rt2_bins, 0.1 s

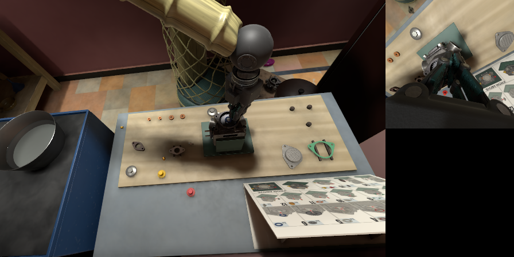R 639 -545 180, 1 0 -100, 99 -13 1, 4. Camera 785 -843 670, -39 29 -87, 74 67 -10

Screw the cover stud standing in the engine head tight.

0 126 129 128 127 128 89 255
